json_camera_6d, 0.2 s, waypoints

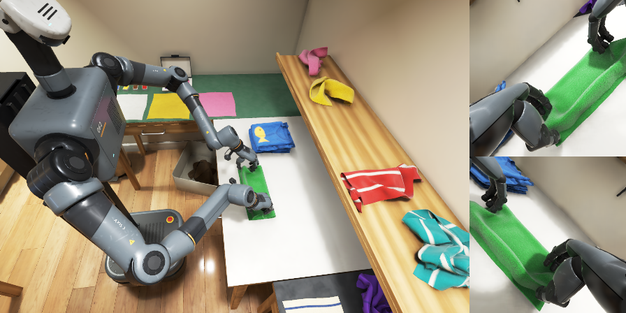R 95 220 968, -10 64 76, 92 -22 31, 42, tips 17 17 124, 26 76 124, 6 76 125, -15 72 121. L 54 55 1106, -10 64 76, -99 -7 -8, 41, tips 17 -17 123, 26 -76 124, 6 -75 124, -15 -72 121. Base. Camera 1721, 5 -64 -77
{"right": {"position": [0.095, 0.220, 0.968], "rotation": [-0.368, -0.737, 0.567, 0.924, -0.224, 0.309], "gripper": 0.042, "thumb": [0.017, 0.017, 0.124], "index": [0.026, 0.076, 0.124], "middle": [0.006, 0.076, 0.125], "ring": [-0.015, 0.072, 0.121]}, "left": {"position": [0.054, 0.055, 1.106], "rotation": [-0.003, 0.764, -0.645, -0.995, -0.070, -0.078], "gripper": 0.041, "thumb": [0.017, -0.017, 0.123], "index": [0.026, -0.076, 0.124], "middle": [0.006, -0.075, 0.124], "ring": [-0.015, -0.072, 0.121]}, "base": [0.000, 0.000, 0.000]}

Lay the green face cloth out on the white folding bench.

{"right": {"position": [0.093, 0.220, 0.967], "rotation": [-0.368, -0.737, 0.566, 0.924, -0.224, 0.309], "gripper": 0.041, "thumb": [0.017, 0.018, 0.124], "index": [0.026, 0.075, 0.124], "middle": [0.006, 0.076, 0.125], "ring": [-0.015, 0.075, 0.121]}, "left": {"position": [0.051, 0.054, 1.105], "rotation": [-0.003, 0.764, -0.645, -0.994, -0.070, -0.078], "gripper": 0.041, "thumb": [0.017, -0.018, 0.123], "index": [0.026, -0.075, 0.124], "middle": [0.006, -0.075, 0.124], "ring": [-0.016, -0.075, 0.121]}, "base": [0.000, 0.000, 0.000]}
